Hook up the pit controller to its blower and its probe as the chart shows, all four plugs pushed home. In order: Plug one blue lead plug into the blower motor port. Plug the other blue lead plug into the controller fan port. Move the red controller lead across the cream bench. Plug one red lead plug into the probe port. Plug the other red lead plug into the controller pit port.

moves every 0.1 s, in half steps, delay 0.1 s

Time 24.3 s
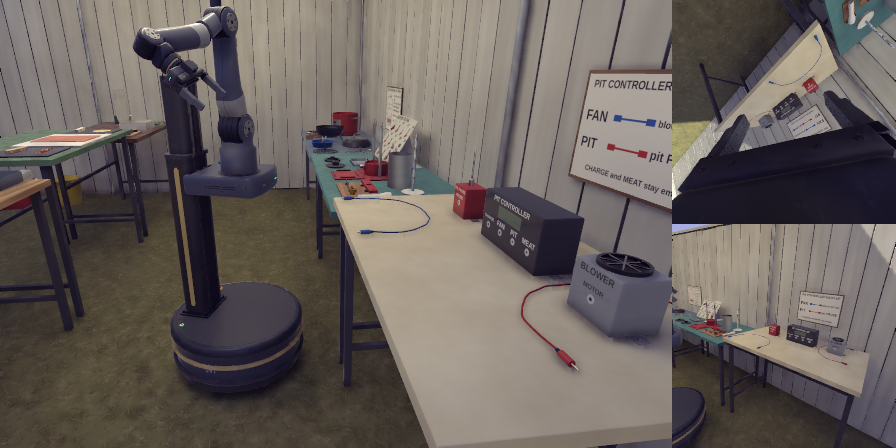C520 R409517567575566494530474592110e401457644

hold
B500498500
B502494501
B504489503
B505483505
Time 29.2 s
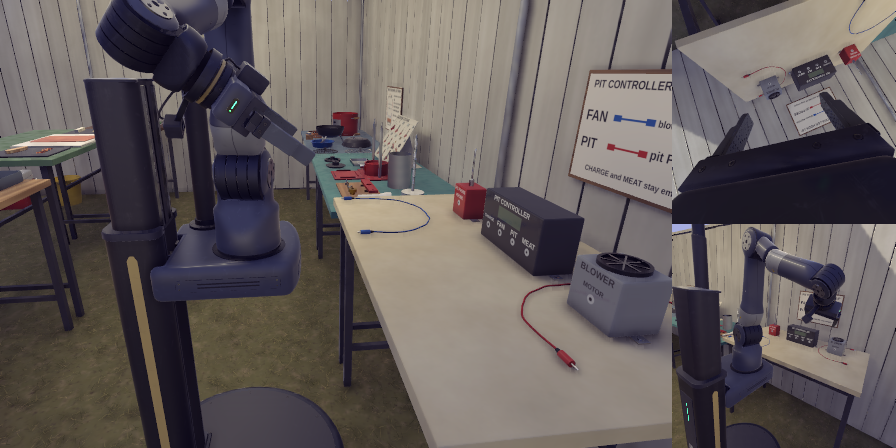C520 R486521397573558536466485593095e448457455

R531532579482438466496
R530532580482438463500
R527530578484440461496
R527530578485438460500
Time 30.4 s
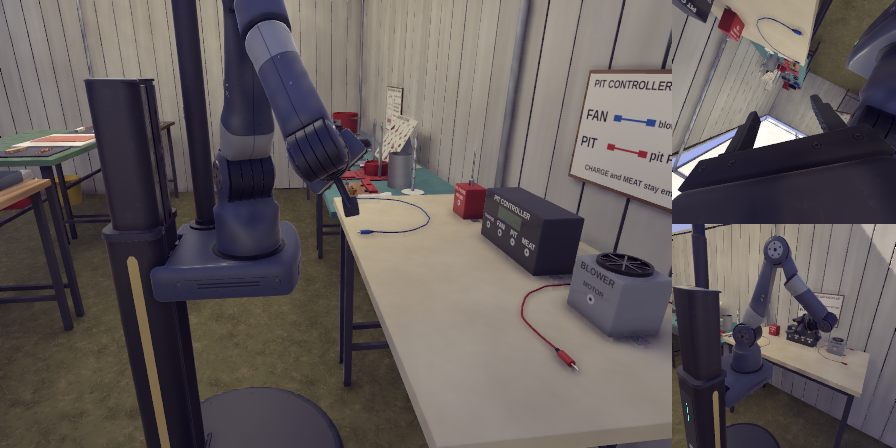C520 R502541446515532594431571487071e463461442

R509526562499442453496
R509526559502444453500
R508528560504444453496
R508530558506444454500
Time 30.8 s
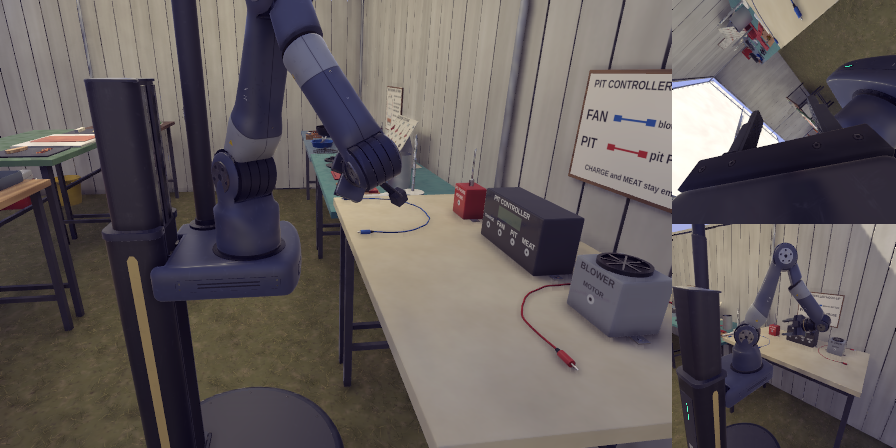C520 R505547460483532593472589465063e474463442

R507530555507442453496
R509530553509444454500
R506532553510444456496
R506534553513444455500
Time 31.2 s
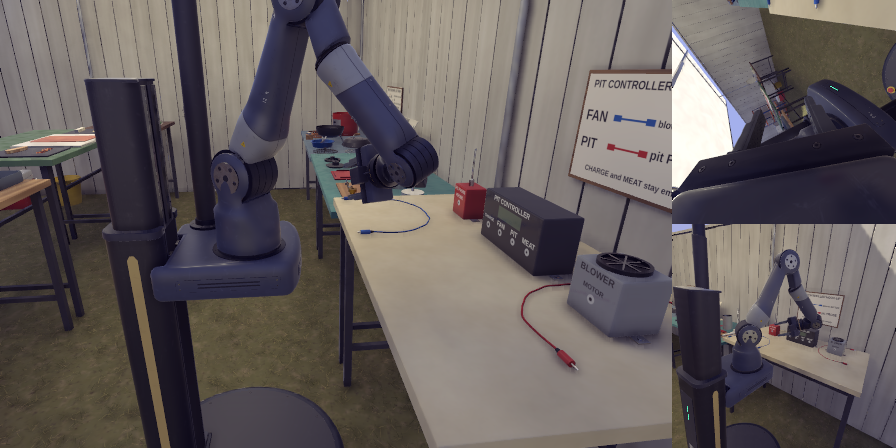C520 R507554473456537582520593469055e485465447

R507532552515444457496
R509534551516442458500
R508534548516444458496
R509536551518442459500
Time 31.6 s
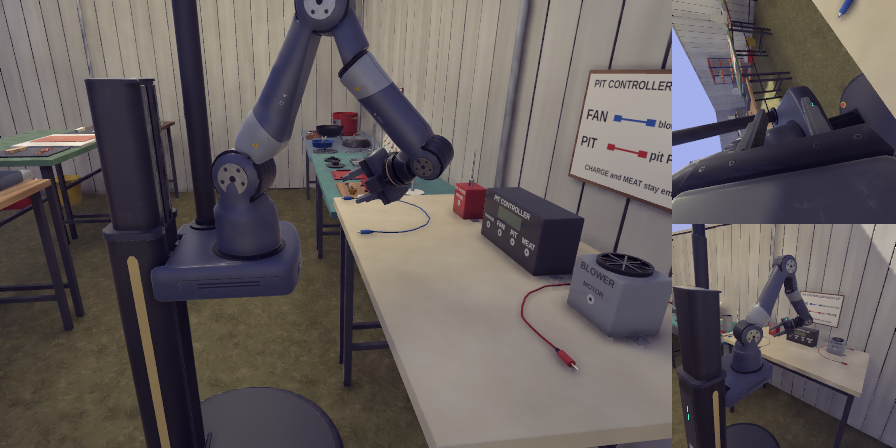C520 R509562484437547562558582497047e493468457

R510536549519442461496
R513538549519442461500
R513536549519442461496
R514538550520440462500
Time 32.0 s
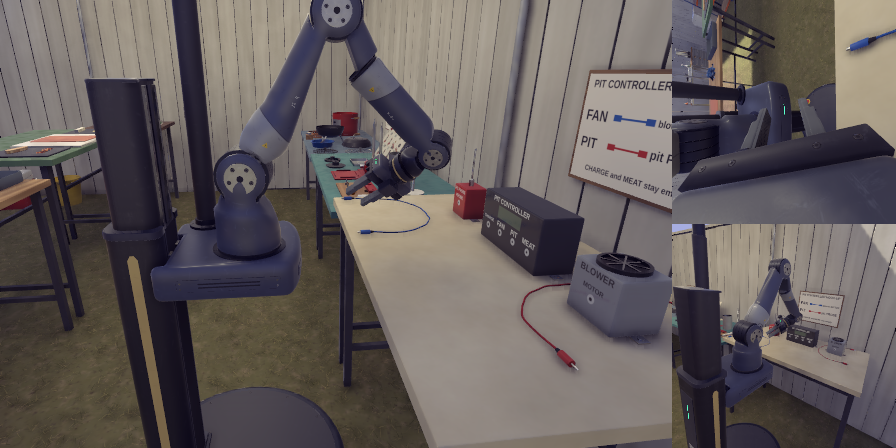C520 R512570496430560539572559537039e498470468

R516538549522440463496
R518538549522438463500
R518538549521440465496
R520540550521438465500
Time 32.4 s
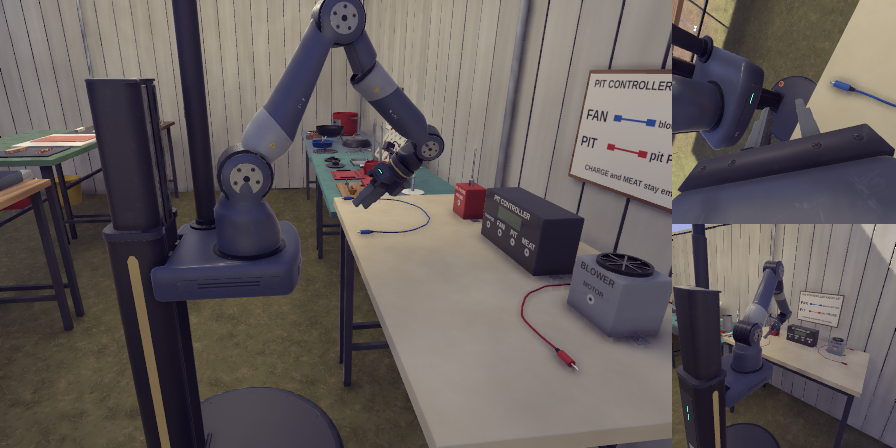C520 R516579507436575517557531576031e499472480

R521538548521438468497
R521536548519440469500
R520534544518444471500
R516528539514452475500
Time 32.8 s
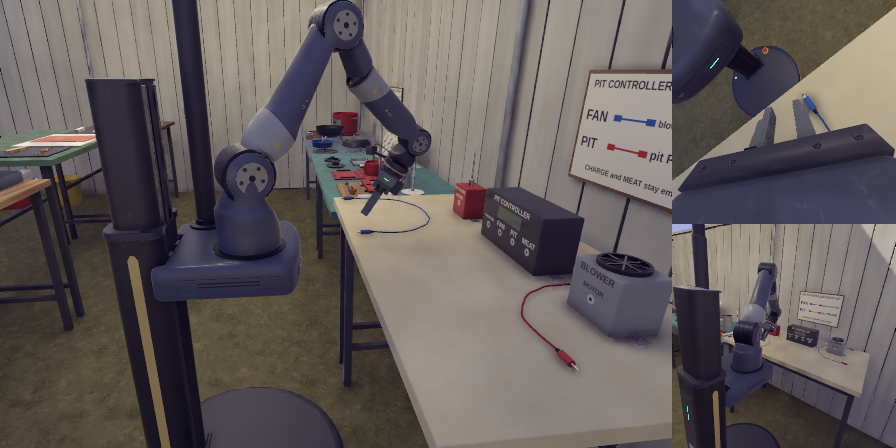C520 R521588518451587502520509598027e498474490

R513522530510464480500
R510514519506476487500
R505508510504486493500
R502504504503494497500
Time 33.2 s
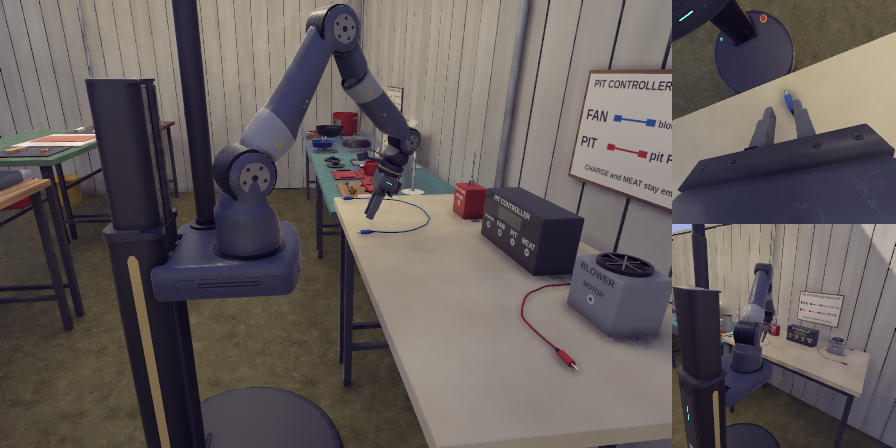C520 R524592525463593497495501600027e497475496

hold
hold
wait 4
R498496496
hold
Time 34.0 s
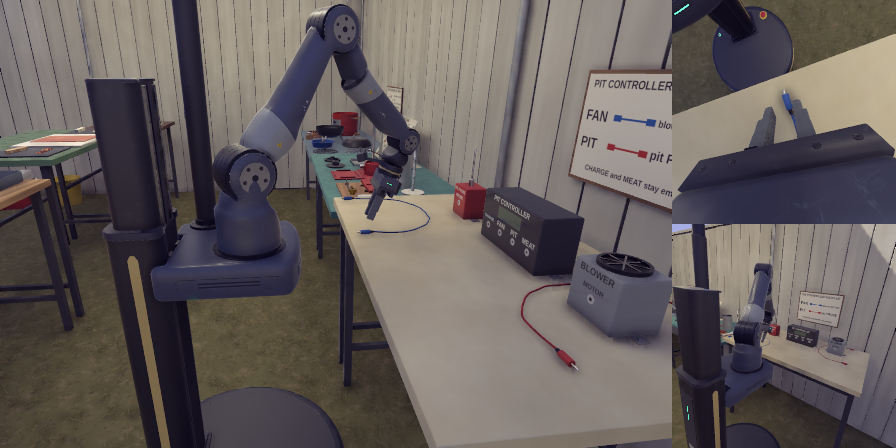C520 R524593525464593497493501600027e497475496

R498498496
hold
hold
R499508499501498499500
R499520501501494499500
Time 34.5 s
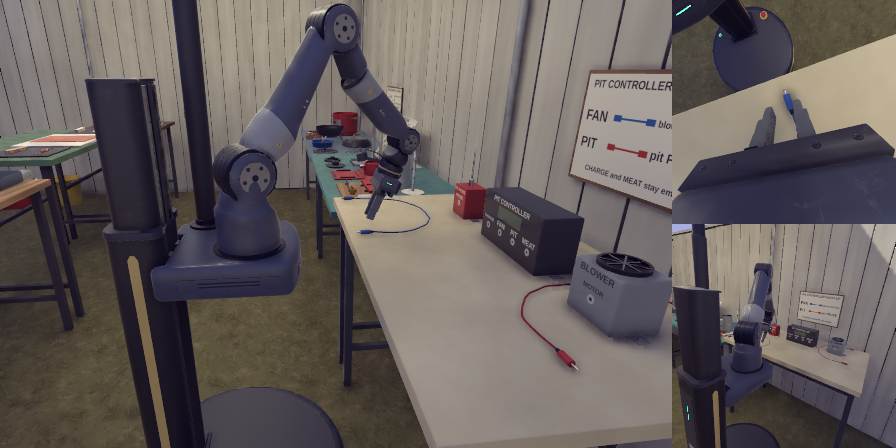C520 R524592525464593497493501600027e496475496

R497536503500494500500
R496544502500494500500
R494540500
R496530499
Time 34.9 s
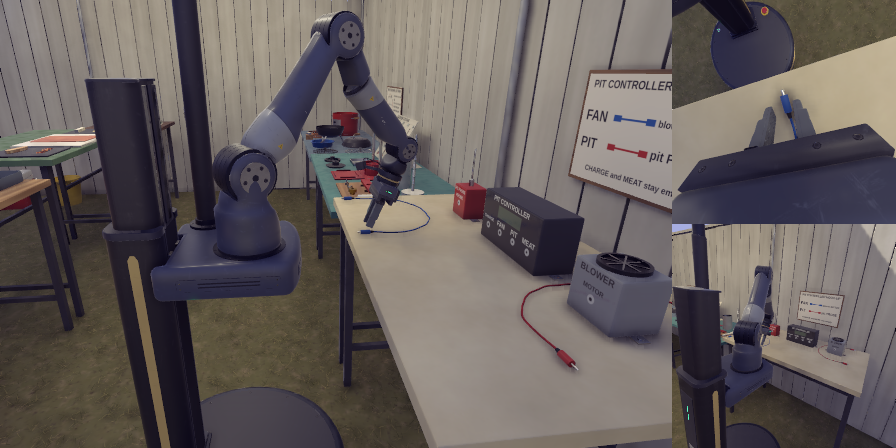C520 R523600525464593496489500599027e500478499

R499518499
R499510499
R499504499
hold
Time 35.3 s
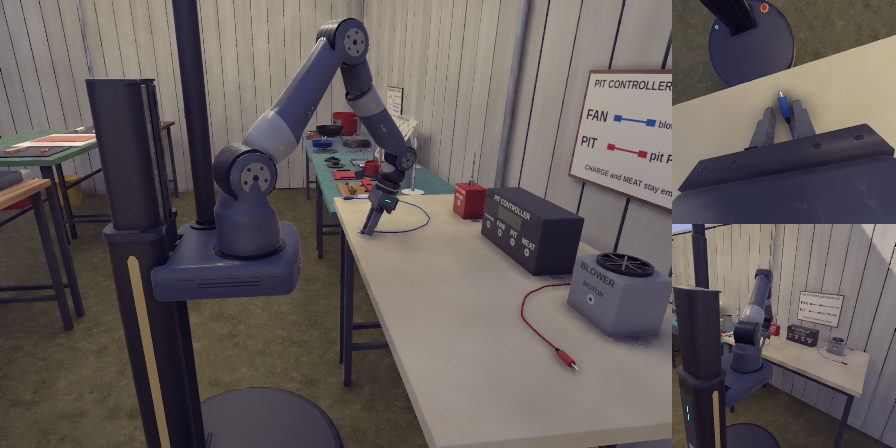C520 R523605525464593496489500599027e502481501

R499498499500500500473
hold
hold
R500500497
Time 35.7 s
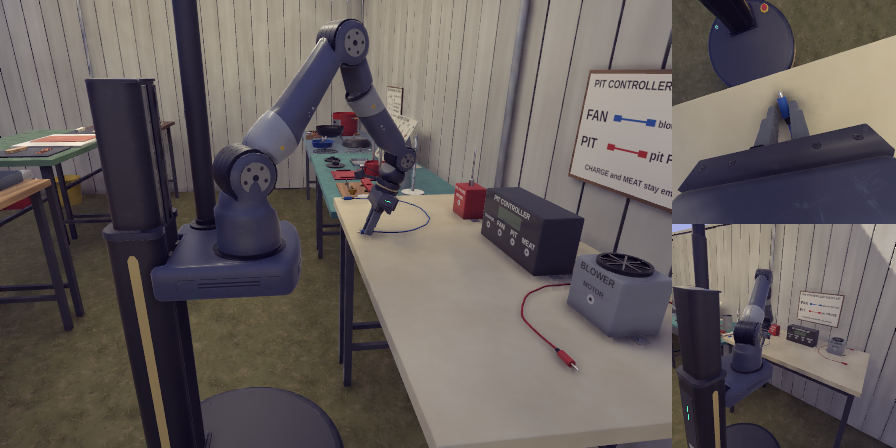C520 R523605525464593496489500599018e502481501

hold
hold
R501490493
R505476488
R510456480499506499500
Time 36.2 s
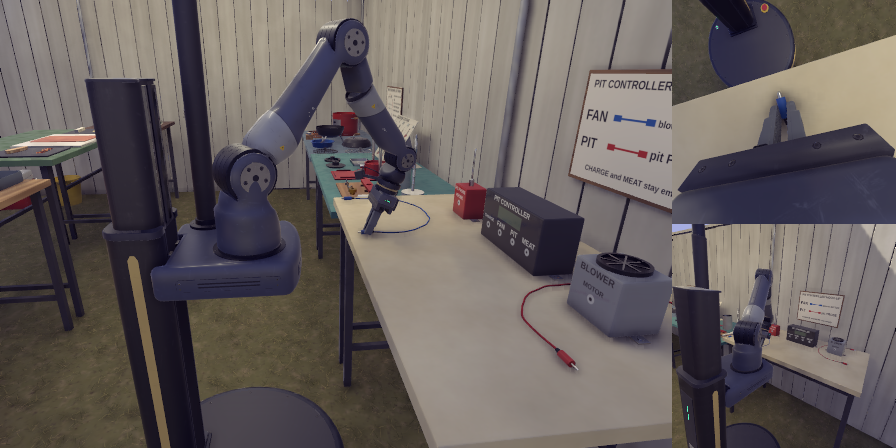C520 R523604525464593496489500599011e502481501

R517442469496512496500
R524436458493522493500
R531438450490534491500
R536448444485546487500
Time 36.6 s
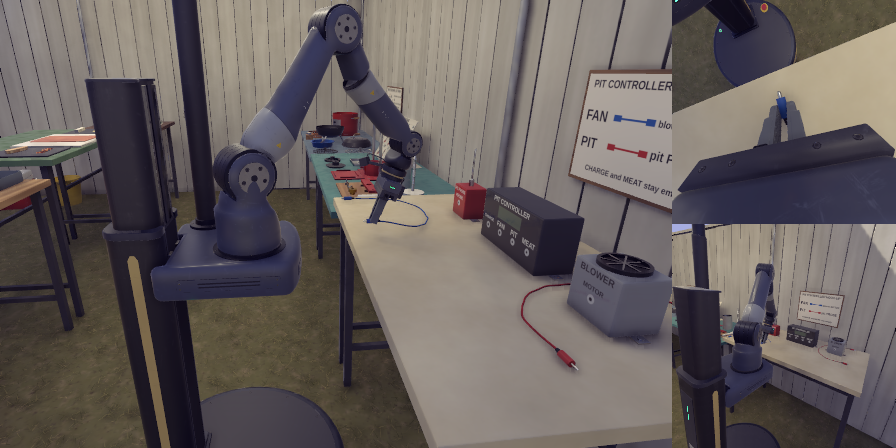C520 R526595520466594496496503600011e497474493

R540456440485556484500
R543466434485560484500
R547476429485562484500
R551486425488562484500
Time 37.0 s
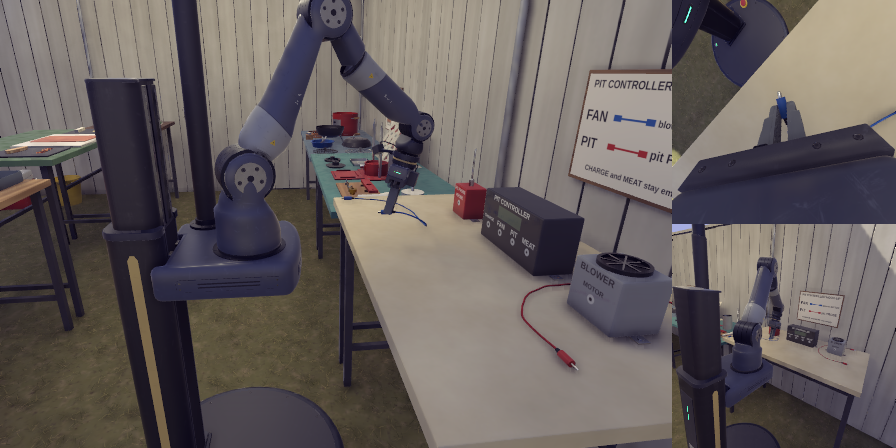C520 R535584507475597498534511594011e492468484

R555492418489562482500
R556496413492564482500
R556500416493562483500
R560502412495564482500
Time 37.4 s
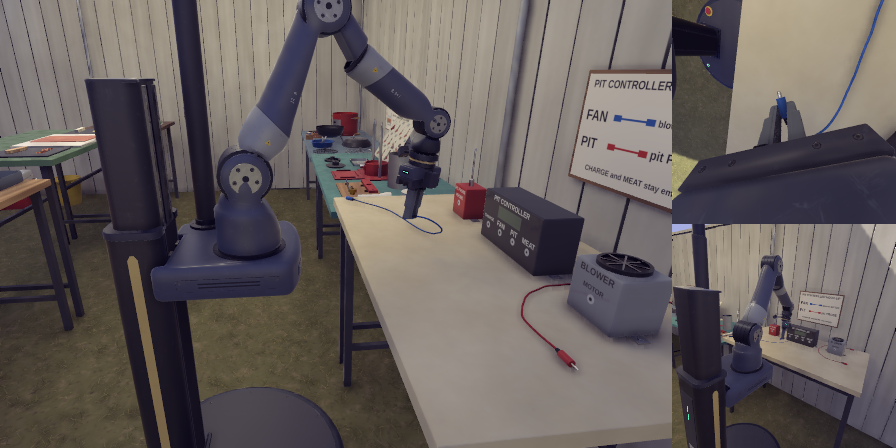C520 R547581488487599499578511561011e492467476

R557502412496564483500
R559502410499564483500
R557502415501562484500
R557502412502564486500
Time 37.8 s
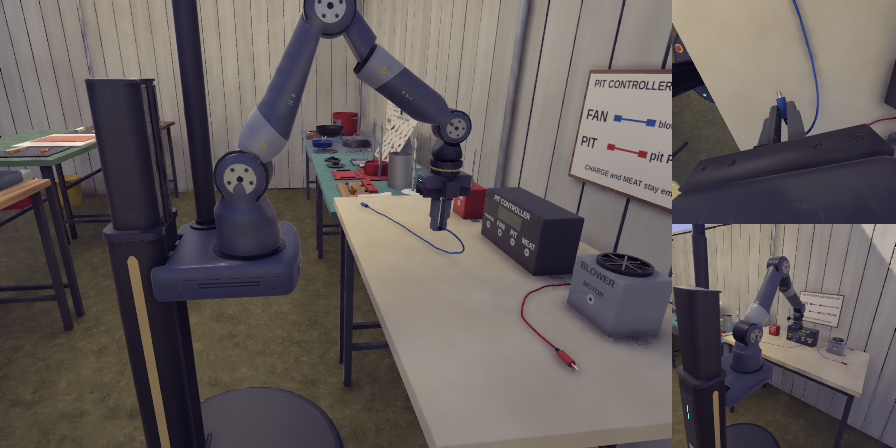C520 R561581468500600501599500517011e495468467

R559500413505564486500
R559500413506564484500
R559500413509564484500
R557500412510564485500
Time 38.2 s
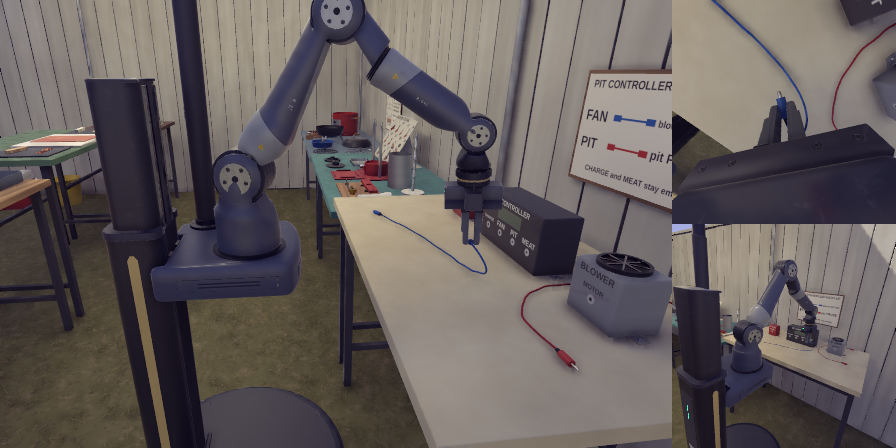C520 R573582449511599502594490468011e500472459

R557500412512564484500
R559504413513564485500
R559508413516562485500
R560516414518562486500
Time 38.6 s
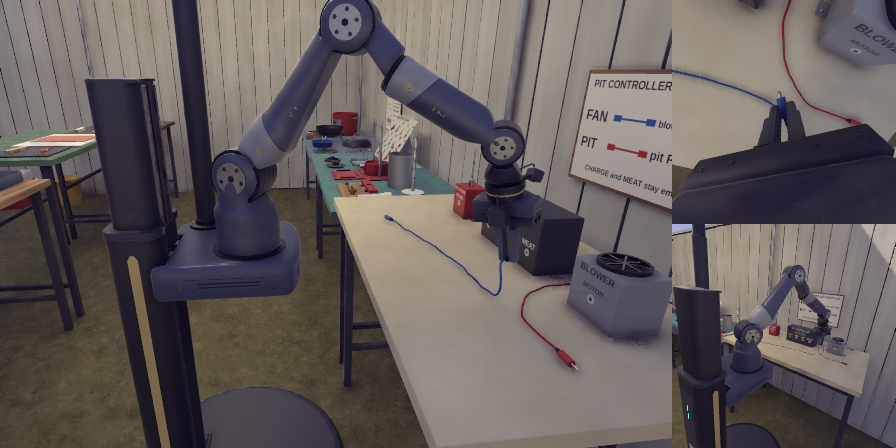C520 R586582429523597503566487426011e506478449

R558520417519560488500
R553528429518550489500
R547532438515542489500
R536532454511530491500
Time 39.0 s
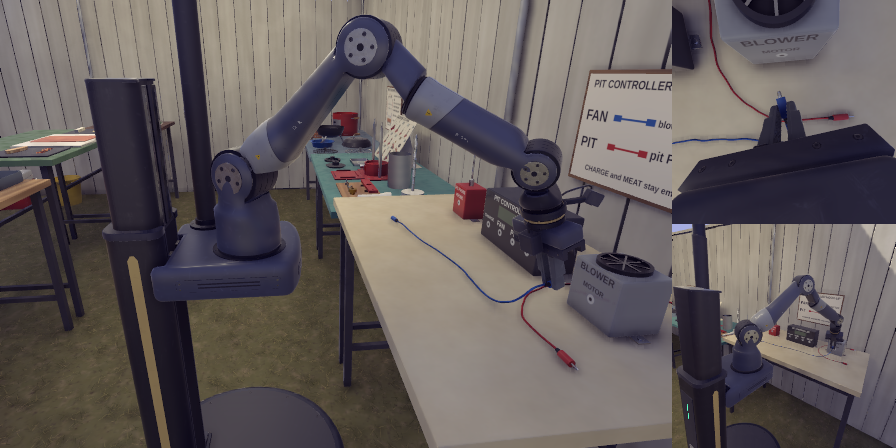C520 R598586413532595504531493405011e513488439

R525528466508518494500
R516520479503508497500
R509514490
R503506497
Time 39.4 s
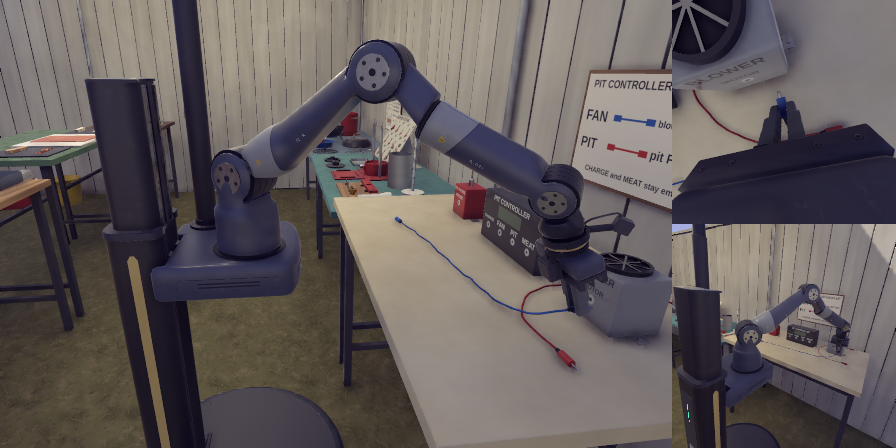C520 R605593403538593505511500401011e517496433

hold
hold
hold
hold
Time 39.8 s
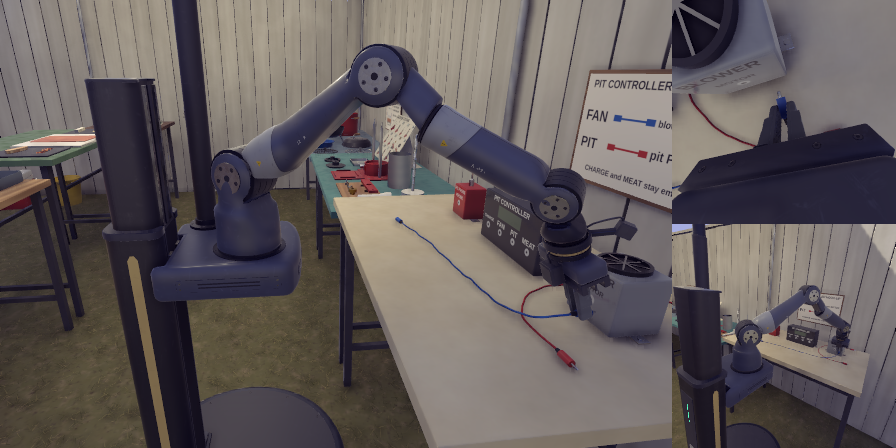C520 R606595402538592504511500401011e518497433

hold
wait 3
R499496501
hold
R499498501
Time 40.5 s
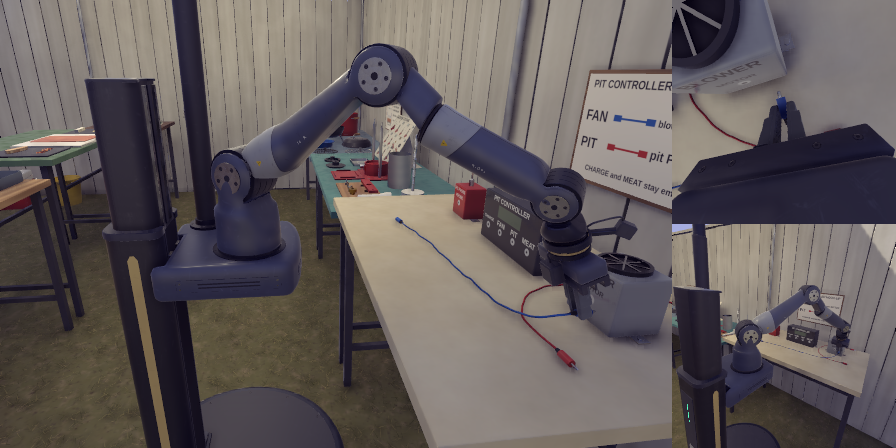C520 R606595402538592504511500401011e518497433

hold
hold
R499498513
R500498524
R502498531
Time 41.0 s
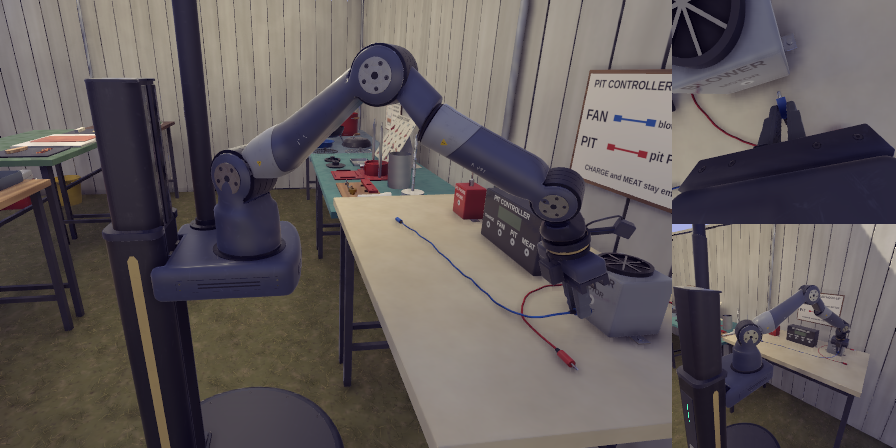C520 R606595404538592504511500401011e518497433

R500500533
R500500530
R501500525
R503498521
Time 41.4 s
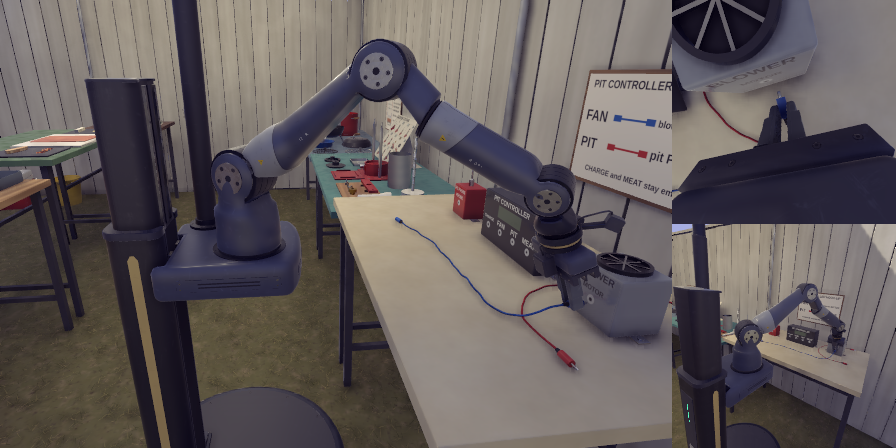C520 R607595411538592504511500401011e518496437

R504498517
R503498508
R504498504
R509498502
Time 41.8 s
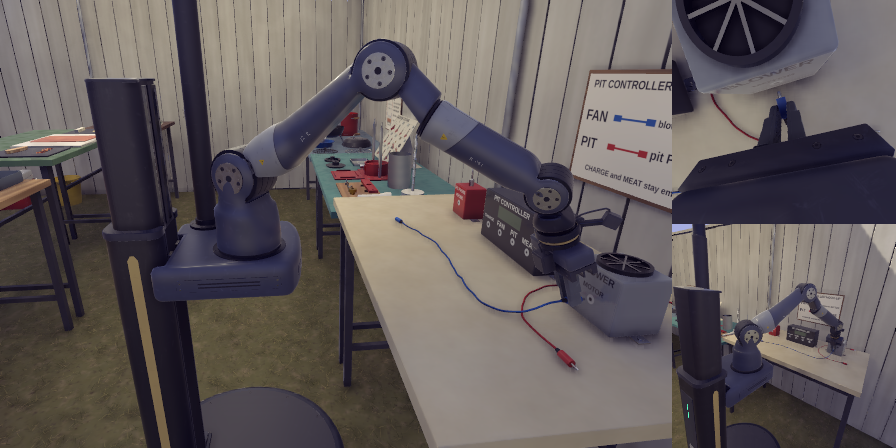C520 R608595414538592504511500401011e519495439

R511500502
R511500502
R511496502
R511496502
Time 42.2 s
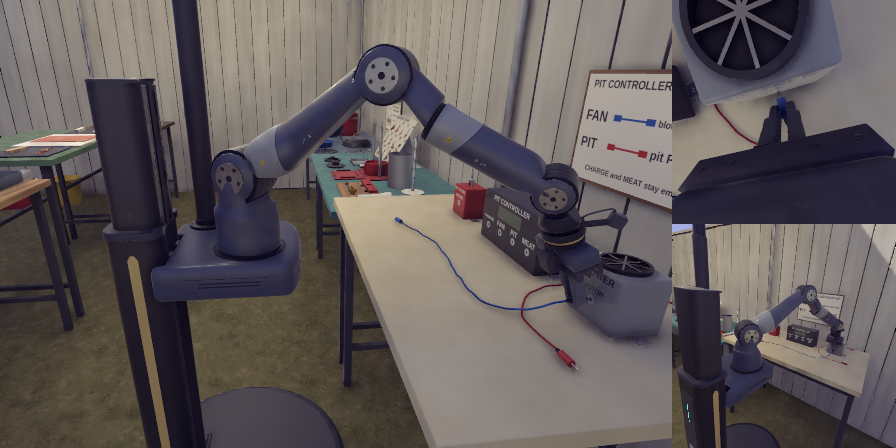C520 R611595414538593504511500401011e520497439

R513498504
R516498503
R520498505
R521498503
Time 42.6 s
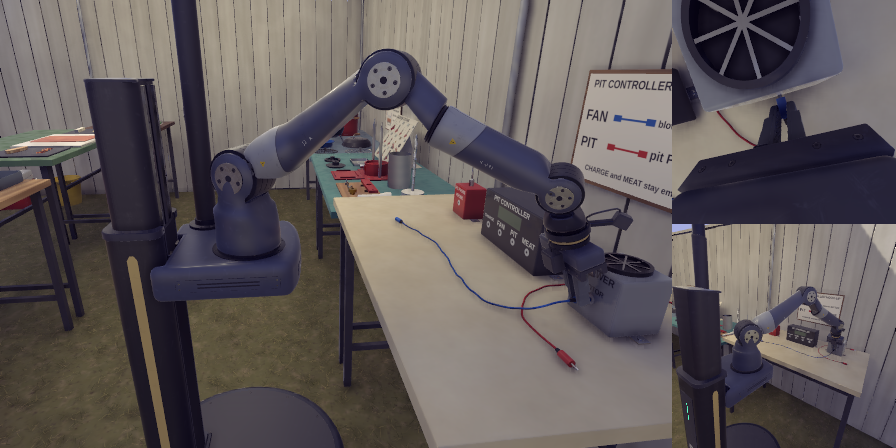C520 R612595414536593504511500401011e522499439

R519498503
hold
hold
R509498502
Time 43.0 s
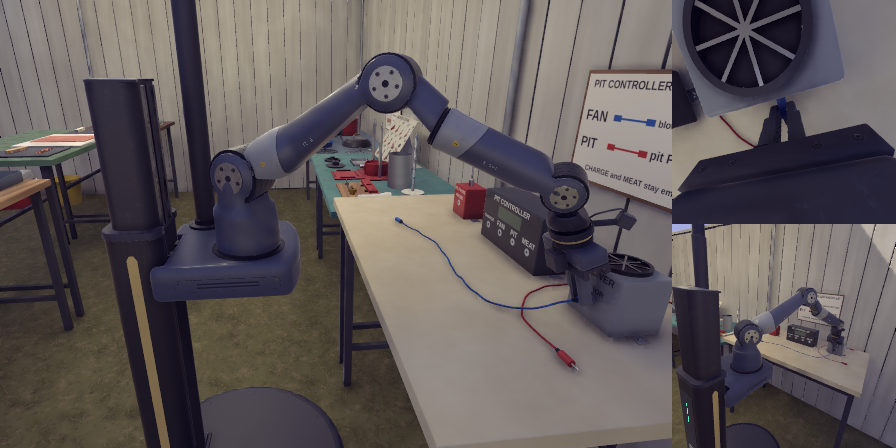C520 R613595414536593504511500401011e523501439

R503498503
R499498501
R496498502
R493498502
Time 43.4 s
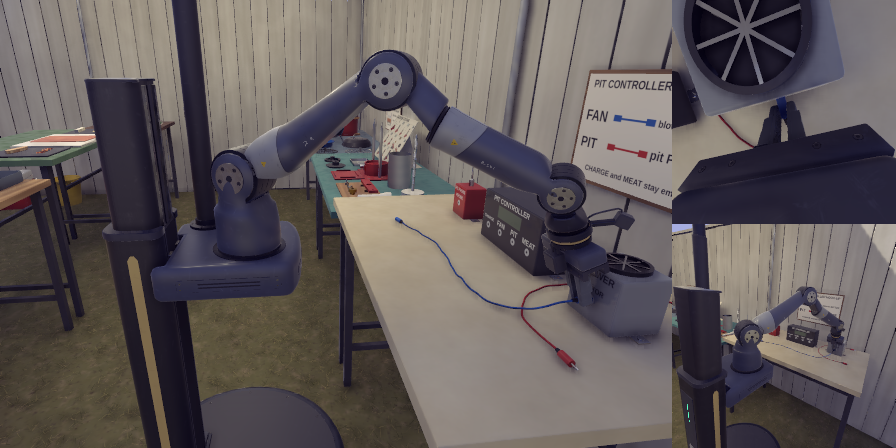C520 R613595414538593504511500401011e522499439

hold
hold
R495496503501500501516
hold
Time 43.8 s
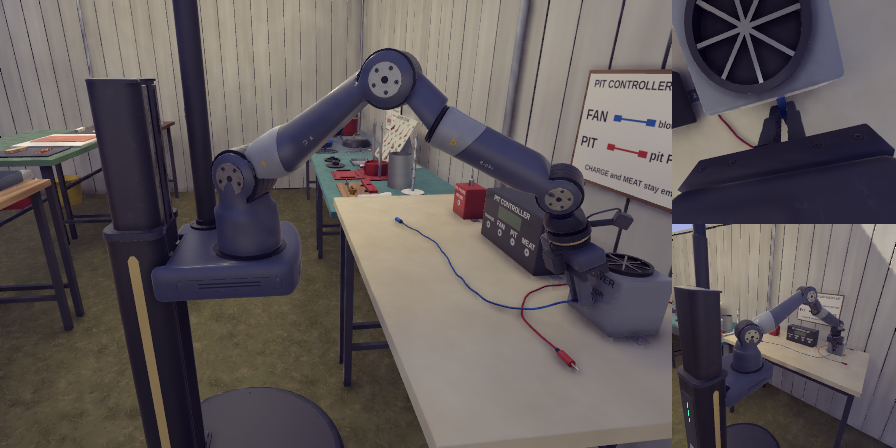C520 R613595414538592504510500401012e522499439

hold
hold
R499500499
hold
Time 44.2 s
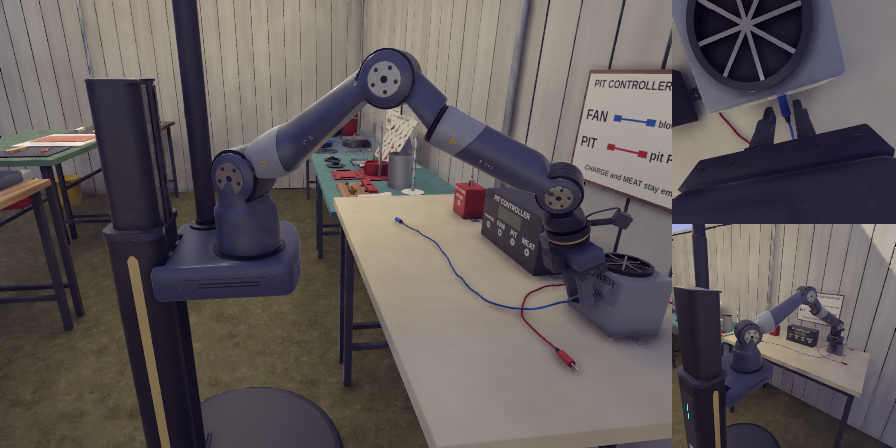C520 R613595414538593504510500401027e521499439

hold
hold
R492488500
R482476502
R470466516500498500500
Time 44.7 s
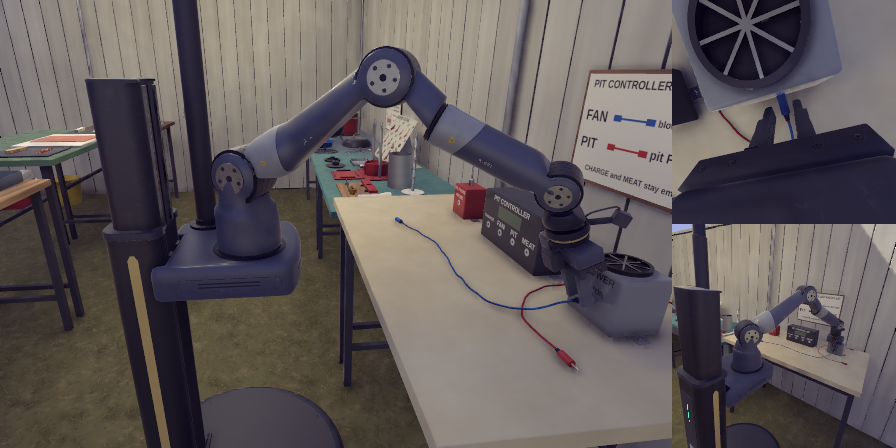C520 R612594414538593504510500401027e521498439

R461462532499494501500
R454468555497488503500
R449476578496480504500
R450488592495472506500
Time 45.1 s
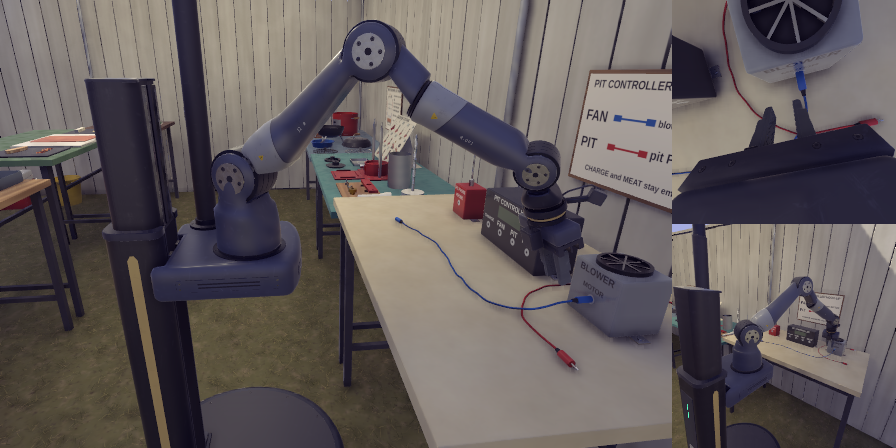C520 R604587421537593505515499401027e515488443

R452496599493464507500
R455500599492460509500
R455500602495458509500
R453500603496456507500
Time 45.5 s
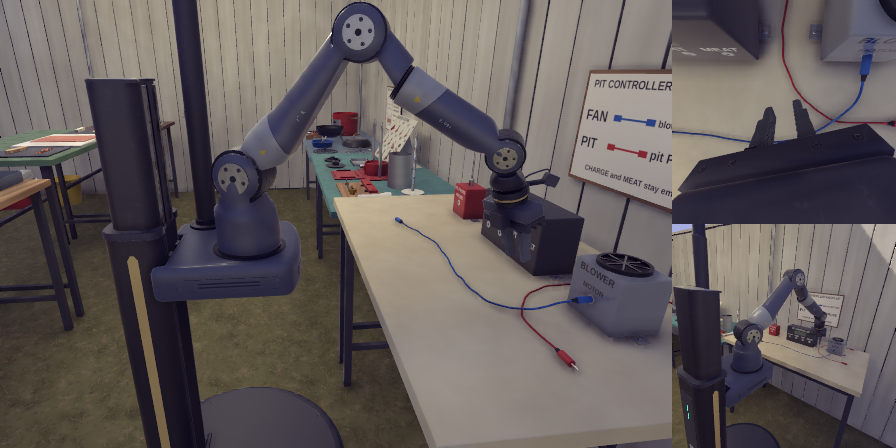C520 R593586446529595509544495410027e510480453

R455500602496456507500
R455500602498456509500
R453500603499456507500
R453502603500456506500
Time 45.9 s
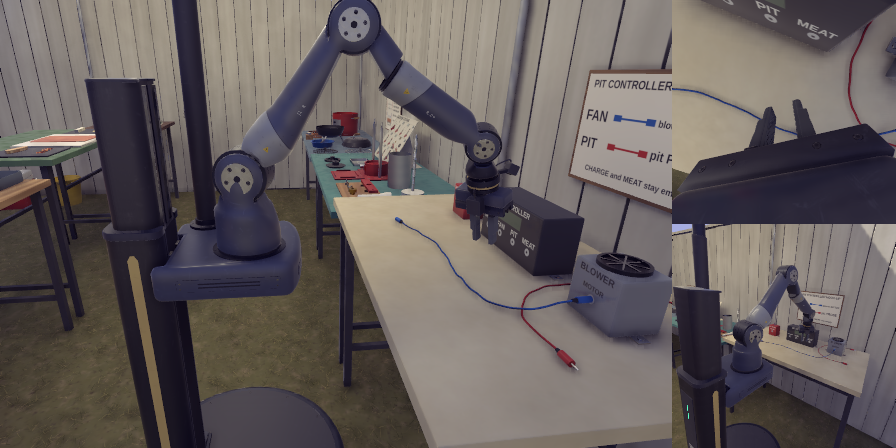C520 R584586469519597515571496430027e507476463

R453500603502456504500
R453500603502456504500
R455500602502456504500
R456500600504456504500
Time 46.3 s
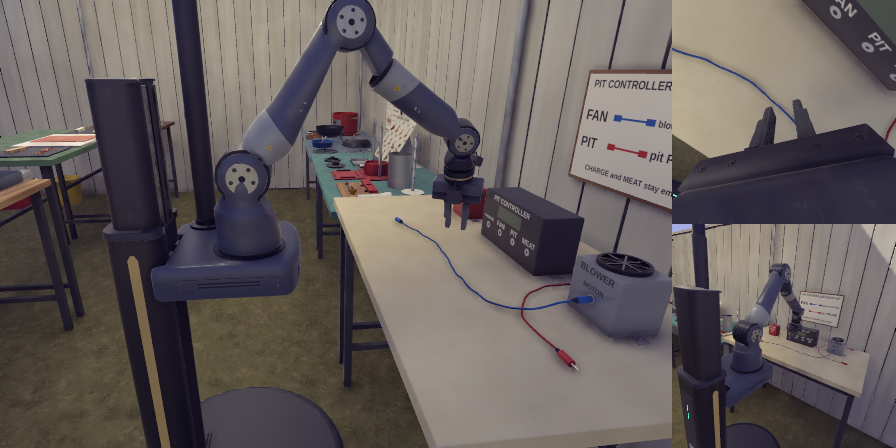C520 R575587489511598519589499454027e504474472

R453500603506456503500
R456500600507458501500
R455500602509456502500
R456504600509456502500
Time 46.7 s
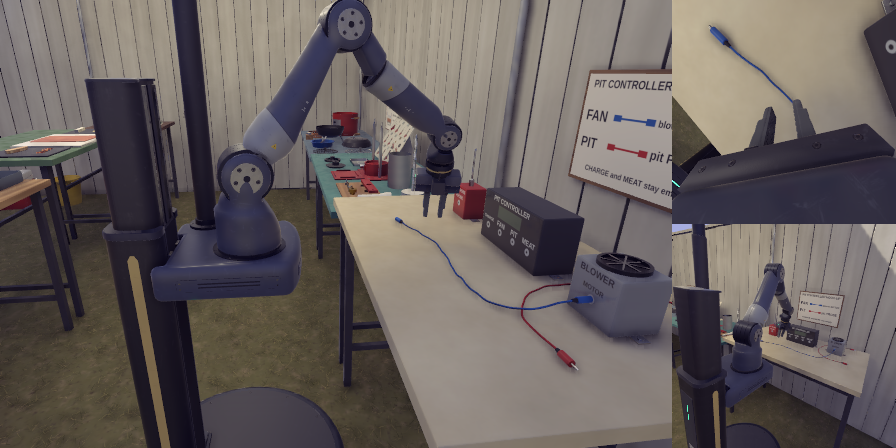C520 R566587512502597524599501486027e502474481

R457506599508458500500
R459510594508460500500
R461514586510464501500
R470518567508474500500
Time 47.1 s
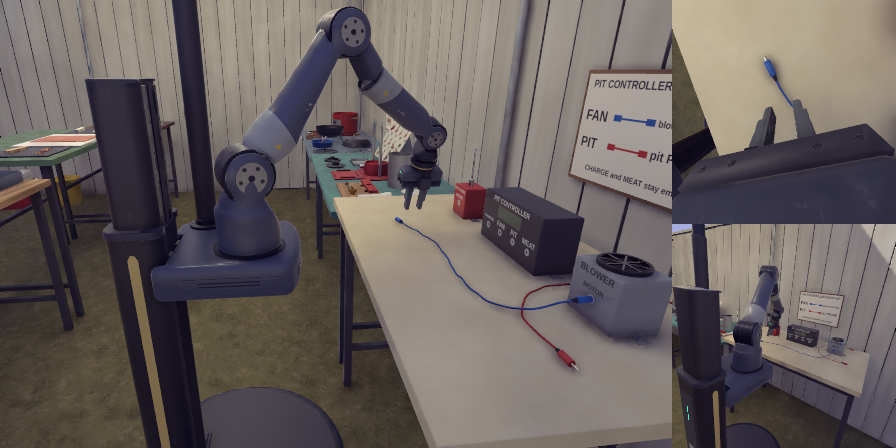C520 R555589537492595529598502522027e502477491

R476518551507482498500
R484512534504490498500
R491508519503496500500
hold
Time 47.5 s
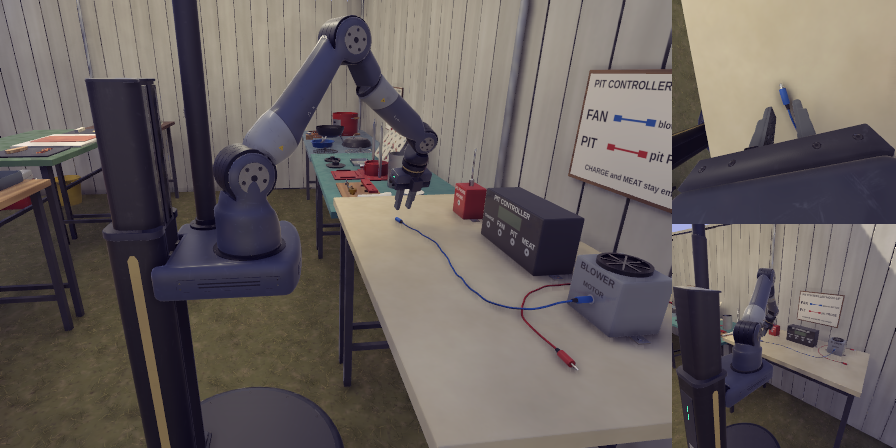C520 R551593547489594532594500534027e503480497

hold
R499498499500500500500
R499498499
hold
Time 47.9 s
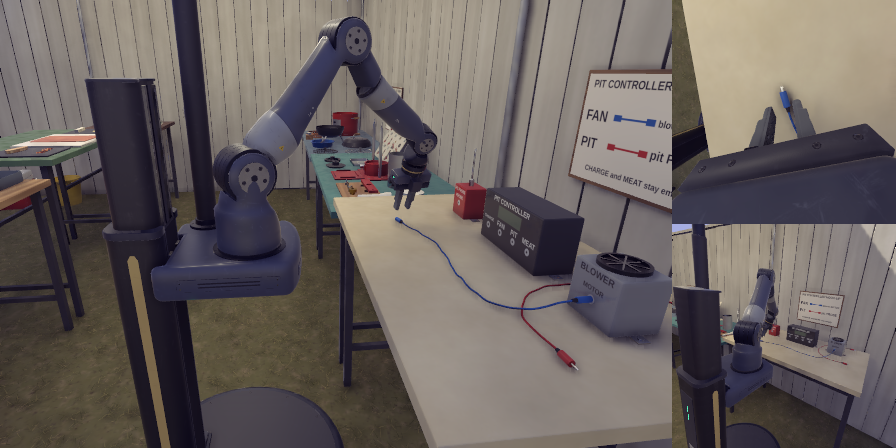C520 R551593548488594532594500534027e503480498

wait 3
R498498496
hold
hold
R500500497
hold
hold
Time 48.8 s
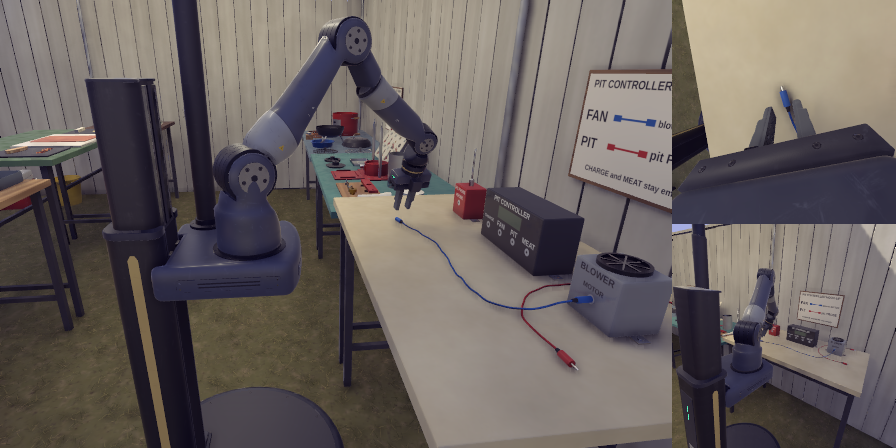C520 R551593548488594532594500534027e503480498

R499506501
R497518503500498500500
R496532507
R496540507
